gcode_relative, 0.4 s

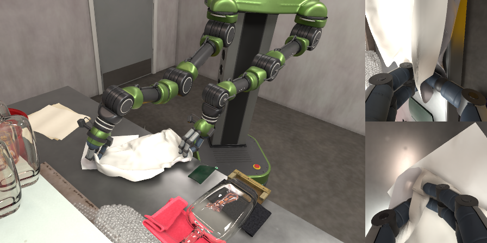R 626 -748 782, -25 -25 -94, -87 48 10, 0, tips 0 -4 146, 12 5 148, -12 5 147. L 611 -432 777, 44 -63 -64, -36 53 -77, 0, tips 0 6 143, 12 -7 146, -12 -3 146. Camera 1350 -570 1403, -83 13 -55, 11 99 7

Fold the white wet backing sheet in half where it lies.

T1 G91 G1 X-0.1 Y-0.1 Z0.0
T2 G91 G1 X-4.5 Y-11.1 Z10.0 A0.0 B-5.1 C-3.2 S0.0
